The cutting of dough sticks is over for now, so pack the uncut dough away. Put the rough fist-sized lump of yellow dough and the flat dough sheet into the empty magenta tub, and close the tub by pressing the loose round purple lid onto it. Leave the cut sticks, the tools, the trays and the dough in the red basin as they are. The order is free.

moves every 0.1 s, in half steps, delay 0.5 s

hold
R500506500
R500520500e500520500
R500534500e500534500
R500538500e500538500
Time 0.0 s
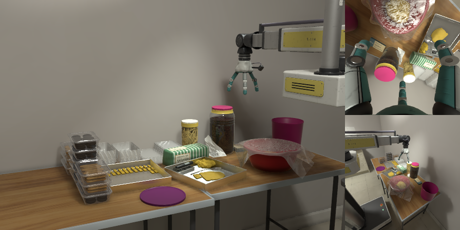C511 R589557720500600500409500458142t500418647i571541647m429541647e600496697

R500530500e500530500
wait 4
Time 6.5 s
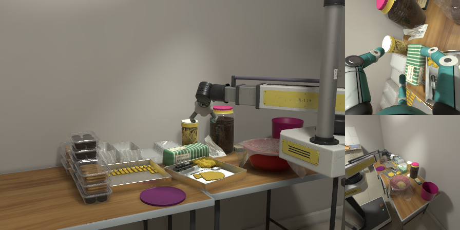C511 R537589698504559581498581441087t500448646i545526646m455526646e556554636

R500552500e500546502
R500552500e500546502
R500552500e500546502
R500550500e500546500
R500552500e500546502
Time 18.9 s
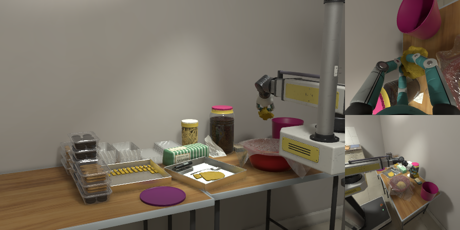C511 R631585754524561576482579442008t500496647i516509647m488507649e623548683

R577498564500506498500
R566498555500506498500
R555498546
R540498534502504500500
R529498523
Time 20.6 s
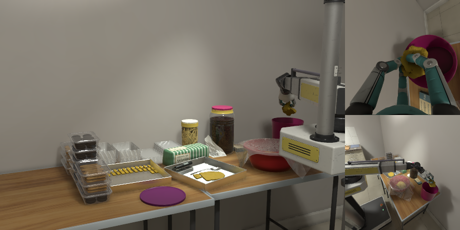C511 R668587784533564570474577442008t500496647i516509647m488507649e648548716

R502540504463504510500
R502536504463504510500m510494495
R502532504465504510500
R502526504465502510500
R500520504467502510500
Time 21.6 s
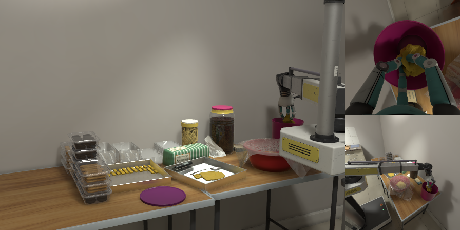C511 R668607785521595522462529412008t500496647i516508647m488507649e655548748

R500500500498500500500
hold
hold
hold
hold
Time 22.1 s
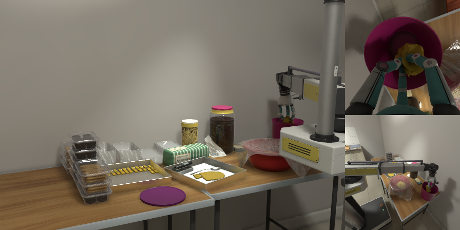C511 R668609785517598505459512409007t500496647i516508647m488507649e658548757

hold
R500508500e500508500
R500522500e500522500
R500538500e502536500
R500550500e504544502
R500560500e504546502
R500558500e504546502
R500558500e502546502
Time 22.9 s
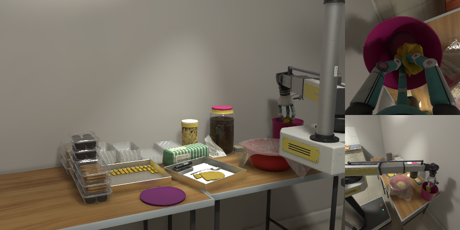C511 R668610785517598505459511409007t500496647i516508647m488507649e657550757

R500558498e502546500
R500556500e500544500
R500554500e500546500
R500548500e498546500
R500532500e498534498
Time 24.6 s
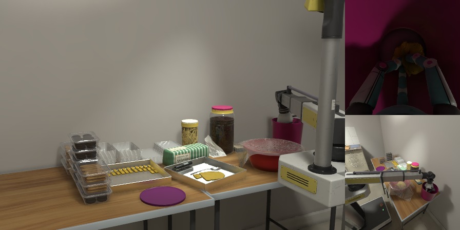C511 R668635785517598505459511409010t500493646i516509646m487506648e657574757

Rt500499500
hold
hold
R500498500
R500488500e500488500
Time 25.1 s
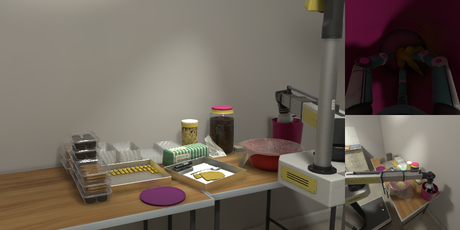C511 R668635785517598505459511409052t500466647i529517647m470517646e658574757

R500472500e500472500
R500456500e500460500
R500446500e498454500
R500440500e496454498
R500442500e498454500
R500444500e500454500
R500444500e500456500
R500444500e500454500
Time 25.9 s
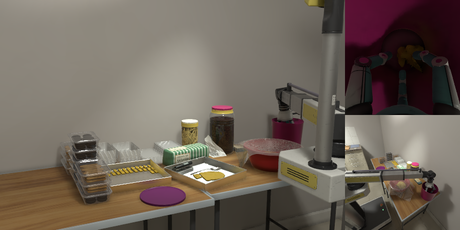C511 R668628785517598505459511409052t500466647i529517647m470517646e657567757

R500446500e500454500
R500456500e504456502
R500472500e504472502
hold
R500502500
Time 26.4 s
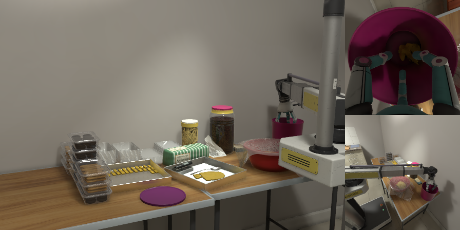C511 R668615785518598505459512409052t500466647i529517647m470517646e657554757

hold
hold
R500500500506500501500
R500498498514498502500
R500496496523498504500
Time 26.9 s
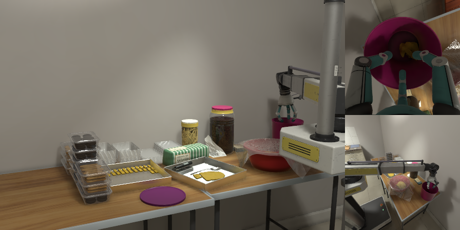C511 R668608785517598505459511409052t500466647i529517647m470517646e658548757

R500492496528498503500
R500486496535496504500
R500480496539496504500
R500474496539496504500
R498470496539496504500
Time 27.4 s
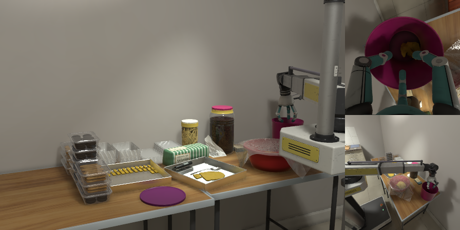C511 R668608785515598514460519410053t500466647i530517647m470517646e658548751

R498464496539496506500
R495458490539496506500t500498500i502501500m498501500
R477456472537494504500t500495500i505503500m495502500
R455458453534492500500t500491500i508505500m492504500
R436466435524490499500t500489500i509506500m491505500
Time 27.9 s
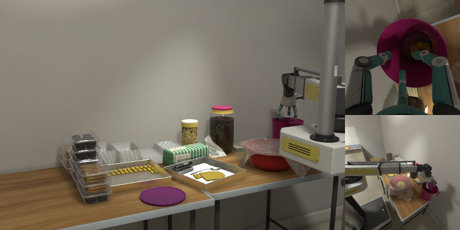C511 R668602785511588545462546420053t500466647i530517647m470517646e660548732

R425478426516488498500i507504500m493504500
R423486422510486499500
R421492420504486498500
R421496420502486498500
R421500420500486496500
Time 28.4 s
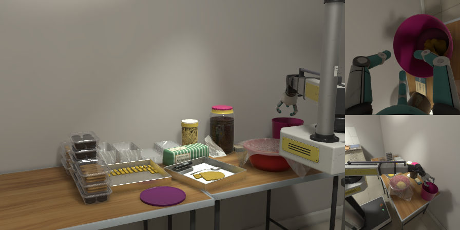C511 R661592778507572569464567435065t500460647i535520647m465520646e655548708

R423504420500486496500
R423504422498486496500
R423504422498486496500
R421504422498484496500
R423504424498484496500
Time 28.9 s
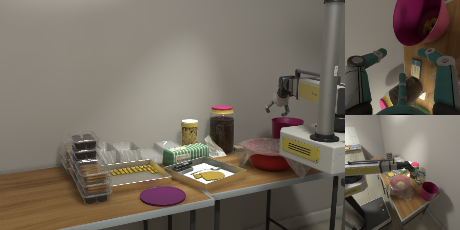C511 R640589758499567574473571435077t500453647i540523647m460523646e641548685

R446504448498488496500
R476502479
R496502498498498500500
hold
hold
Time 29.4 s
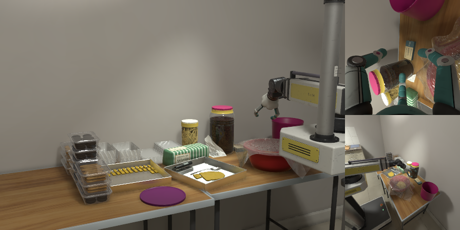C511 R617590735492569572487571431077t500453647i540523647m460523646e629548666

R491508493494498499500
R480518482488496497500
R464524466482490498500
R448528451479486496500
R437530441477482494500
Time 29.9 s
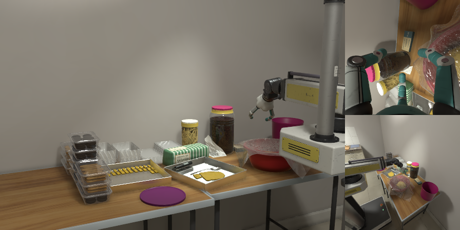C511 R614591732491569571489570430077t500453647i540523647m460523646e627548664

R428530433475480495500
R426526432477478494500
R426522430479478496500
R426518428481478496500
R424516428483478496500
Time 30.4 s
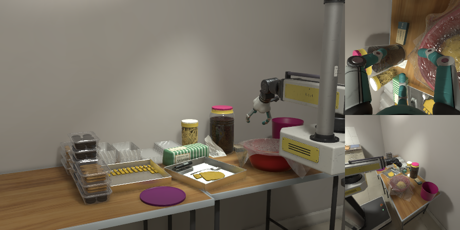C511 R605596724487579561497561421077t500453647i540523647m460523646e620548663

R424512428485476496500
R424510428486474498500
R425512426485476496500
R426514428483476492500
R428516429481476488500
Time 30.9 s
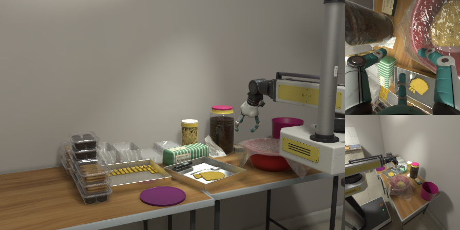C511 R583603703481590540518543412077t500453647i540523647m460523646e607548656

R430514431478478484500
R434514433478480480500
R439512438477482478500
R448508447482484480500
R455504455484486484500
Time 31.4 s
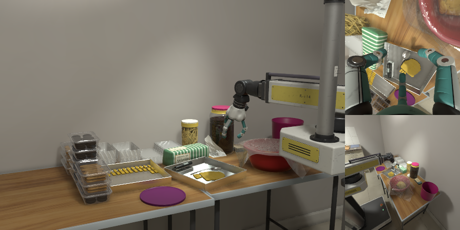C511 R564606685480595525538531413077t500453647i540523647m460523646e591548650

R466500464489488487500
R475500475491492491500
R489500487
hold
hold
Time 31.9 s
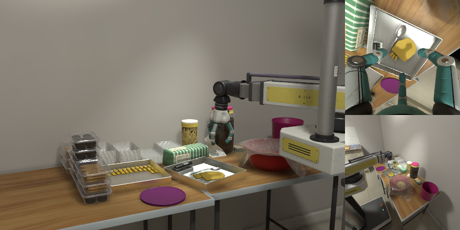C511 R549610668495600505555507417077t500453647i540523647m460523646e570548649

R500500500
hold
hold
hold
hold
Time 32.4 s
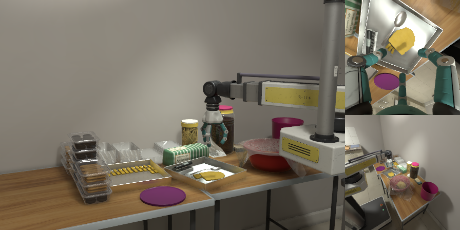C511 R545610663500600500559500420077t500453647i540523647m460523646e565548648

R500502500
R500512500e500512500
R500524500e500526500
R500538500e500536500
R500550500e500544500
R500560500e500546500
R500558500e500546500
R500560500e500546500
R500558500e500546500
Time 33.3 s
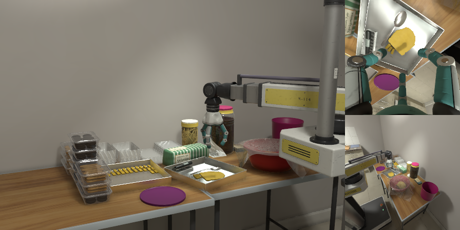C511 R545614663500600500559500420077t500453647i540523647m460523646e565553648

R500558500e500546500
R500560500e500546500
R500560500e500546502
R500558500e500546502
R500558502e500546502
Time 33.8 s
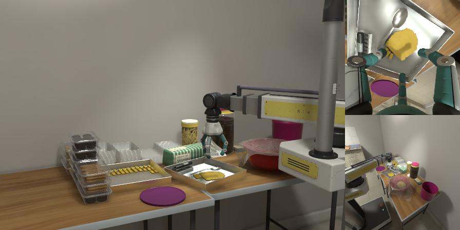C511 R545627663500600500559500420077t500453647i540523647m460523646e565565648

R500558502e500546500
R500554500e500546500
R500546500e500546500
R500530500e500530500
hold
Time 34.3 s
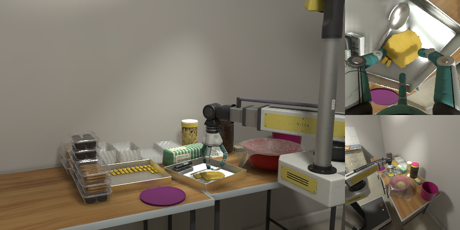C511 R545639663500600500559500420077t500453647i540523647m460523646e565578648

R500500500m499501501
Ri501501500
hold
hold
Rt500502500i498499500m502499500
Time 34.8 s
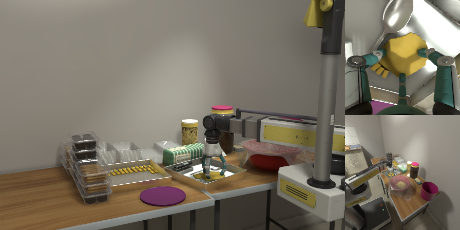C511 R545648663500600500559500420077t500453646i540523646m460523646e565587649

Rt500506500i495497500m505497500
Rt500509500i492495500m508495500
Rt500512500i490494500m510494500
Rt500512500i490494500m510494500
Rt500512500i490495500m510494500
Rt500512500i490495500m510494500
Rt500513500i490494500m511494500
Rt500513500i490494500m500500499
Rt500499499i489494499m499501499
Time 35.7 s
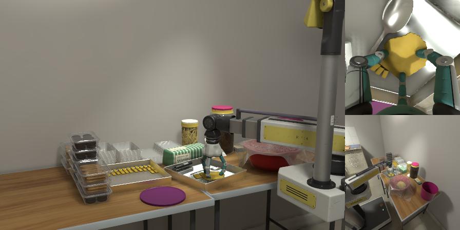C511 R545648663500600500559500420062t500463647i534519646m465520647e565587649

Rt500506498i494496498m508496498
Rt500511496i488493495m517490496
Rt500517493i483490491m523487492
Rt500515494
Rt500512495i487492494m515491494
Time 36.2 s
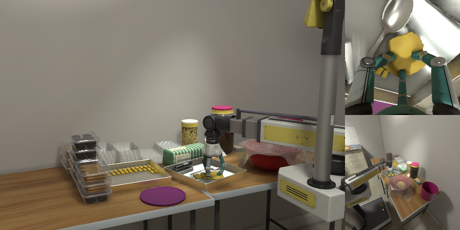C511 R545648663500600500559500420043t500475648i525514647m470517646e565587649

Ri491495496
Rt500507498
Rt500507498i492496497m507496497
Rm507496497
Rt500507497i492496497m508496496
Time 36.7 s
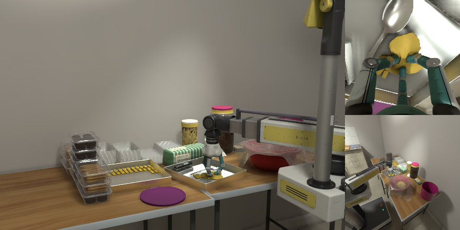C511 R545648663500600500559500420014t500486643i513508642m486508642e565587648

Rt500507497
Rm507496497
Rt500505498i495497498m505497498
Rt500503499i497498499m503498499
Rt500501500i499499500m501499500
Rt500500501i502501502m499501502
Rt500499501i503502502m497502502
Rt500499501i503502502m497502502
Rt500499501i503502502m497502502
Rt500498501i503501502m497502502
Rt500500501i501500501m498501501
Rm499500500
Rt500501500
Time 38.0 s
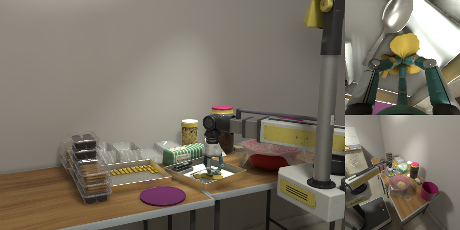C511 R545648663500600500559500420011t500489645i512507644m487507644e565587649

R500500500504500504500i499499500m500500501
R500500498509500507500
R502498498513500511500
R502496498517500512500
R502494498520500514500
R500490498522500516500
R502488500522500516500
R502488498520500514500
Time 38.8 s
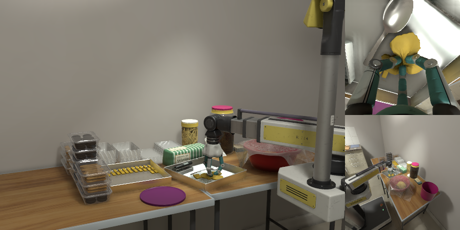C511 R545648663496600504559505420012t500488645i513508645m487508644e568587645

R502488498515498512500t500501500m501499500
R500490498511498509500t500501500
R500494500507500505500t500499502i502501502m499500502
Rt500502501i499499502m502499501
Rt500503501
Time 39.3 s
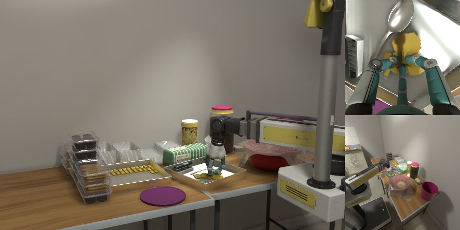C511 R545646663484596522557527422012t500489645i513508645m486508645e576587635

Rt500505500i496498500m504498500
Rt500505500i495497500m504498500
Rt500505500i495497500m504498500
Rt500505500i496497500m504497500
Rt500505500i495497500m505497500
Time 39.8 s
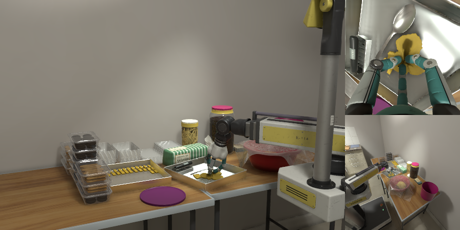C511 R545644663479593528556536425011t500490647i513508647m487507647e578587632

Rt500505499i494496499
Ri493496499m506496499
Ri492495498m507495498
Rm507495499
Rt500506497i493495495m507495496
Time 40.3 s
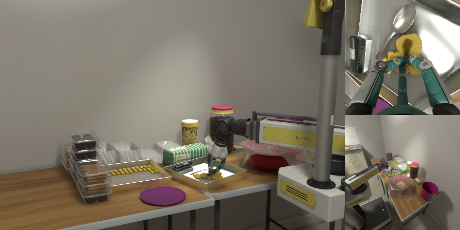C511 R545644663479593528556536425001t500495648i509505648m491506647e578587632

Rt500508496i490494494m508494495
Rt500509496i490494494m509494494
Rm508495495
hold
hold
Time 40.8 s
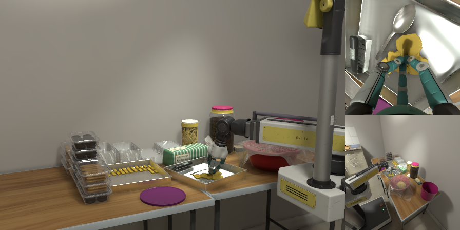C511 R545644663479593528556536425000t500495649i507505649m493505649e578587632

hold
Rt500508496
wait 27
Rt500501498i497497497m502497497
Rt500481501i515507500m485507500
Rt500467500i530516499m471516499
Rt500465499i532518498m469518498
Rt500474497m477513498
hold
hold
Rm498501500
Rt500499500
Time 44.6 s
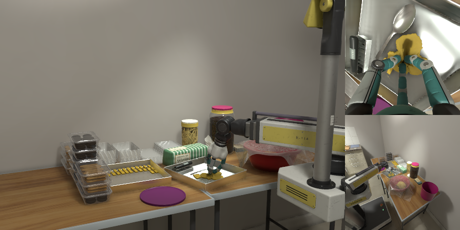C511 R544644663479593528556536425036t500473649i522513649m478513649e578587632

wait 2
R500504500496500496500
R500508500489500493500
R498512502485500488500
R498512502482500486500
R496512502478500484500
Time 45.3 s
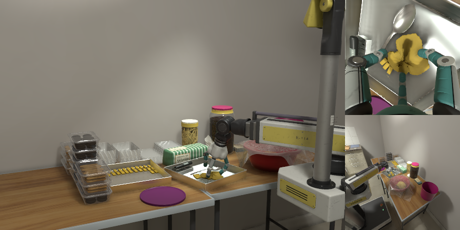C511 R544644663479593528556536425076t500454647i539523646m461523647e578587632

R498510502478500482500
R498508502480500484500
R498504502482500486500m500502501
R500502500487500489500i500501501m500503501
R500502500491500493500t500502500i499500501m502501501
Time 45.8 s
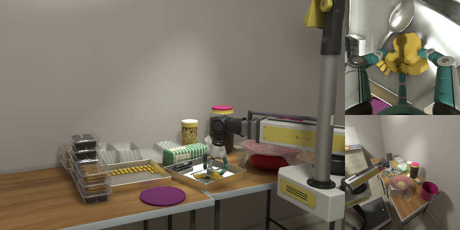C511 R544647663487598517558521422076t500454647i540523646m460522646e572587640

R500500500t500505500i495498501m505499500
Rt500509500i492496500m508497500
Rt500511500i490495500m511495500
Rt500512500i489495500m511495500
Rt500512500i489495500m511495500
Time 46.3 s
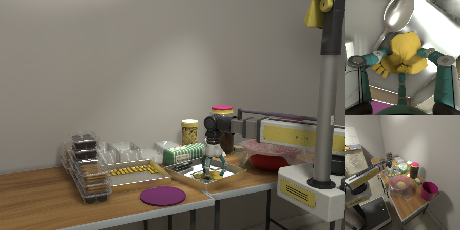C511 R544648663499600501560501420075t500454647i540522646m460521646e565587648

Rt500512500i489494500m511494500
Rt500512500i489494500m511494500
Rt500506500i488494500m512494500
Rt500507499i500500499m510494499
Rm507497499
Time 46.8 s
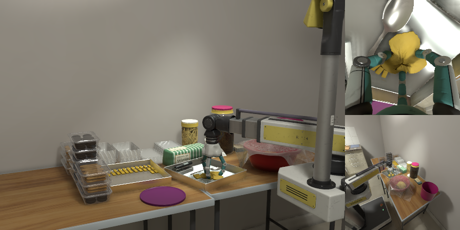C511 R544648663500600500560500420056t500466647i533518647m468518647e564587648

Rt500506498i493496497m506497497
Rt500510496i485491495m511493494
Rt500514494i478488492m517490491
Rt500513494i481489492m516490492
Rt500510495i486492493
